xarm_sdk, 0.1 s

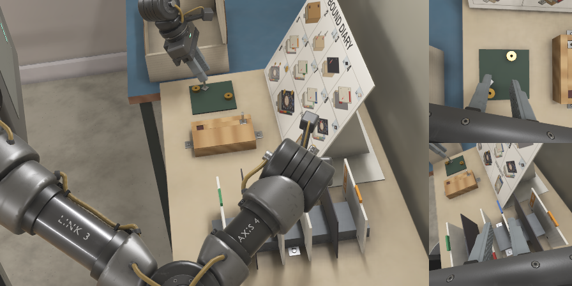R 577 -218 207, 25 67 -70, 94 -35 0, 25. L 524 293 74, 36 -15 -92, -38 -92 0, 30. Base. Camera 279 -1019 1100, 14 71 -69, 96 -27 -9
right.set_servo_cartesian([576.6, -217.8, 207.0, 180.0, -45.5, 69.7])
right.set_gripper_position(193)
left.set_servo_cartesian([523.6, 293.3, 73.9, -179.8, -23.1, -22.5])
left.set_gripper_position(233)
base.move(0.0, 0.0, 0.0)

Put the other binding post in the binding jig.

right.set_servo_cartesian([577.0, -217.9, 206.9, 180.0, -45.4, 69.7])
left.set_servo_cartesian([517.7, 313.5, 70.7, -179.9, -22.9, -21.9])
base.move(0.1, 0.0, 0.0)
